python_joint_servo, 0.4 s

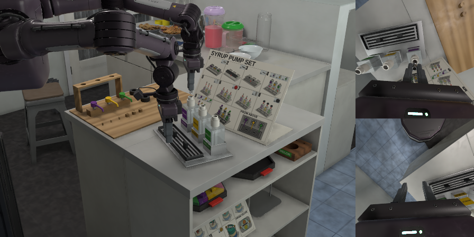R joints 101 33 -118 97 -67 6 155, 490 -157 159, 0 0 -100, 4 100 0, 40. L joints 95 8 -121 40 -75 26 120, 644 165 192, -2 1 -100, 6 100 0, 12. Torso joints 814. Base. Camera 280 -1323 783, 18 88 -43, 98 -21 -1
right.servo_j([1.756, 0.570, -2.059, 1.688, -1.167, 0.104, 2.712])
right.gripper.move(0.040)
left.servo_j([1.665, 0.133, -2.104, 0.695, -1.313, 0.460, 2.099])
left.gripper.move(0.012)
torso.move(0.814)
base.move(0.000, 0.000, 0.000)

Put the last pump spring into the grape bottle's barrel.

left.servo_j([1.633, 0.127, -2.106, 0.679, -1.294, 0.449, 2.099])
left.gripper.move(0.000)
